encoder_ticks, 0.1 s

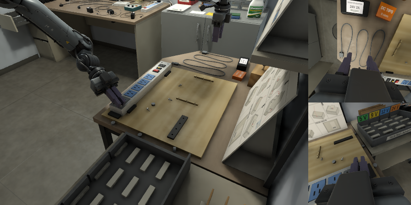R joints -43 21 -43 83 63 13 37, 131 -269 66, 87 -24 -44, -26 -97 0, 9. L joints -21 -3 9 115 6 -93 -15, 302 297 143, 0 0 -100, 0 -100 0, 47. Torso joints 646. Base. Camera 546 -700 531, -41 66 -63, 86 51 -3
1556,2285,1558,2992,2766,2198,2472,9,1806,2013,2146,3354,2112,986,1881,47,646,0,0,2048

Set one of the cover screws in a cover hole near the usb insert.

1554,2281,1558,2990,2769,2201,2474,9,1805,2013,2146,3355,2112,986,1881,47,646,0,0,2048
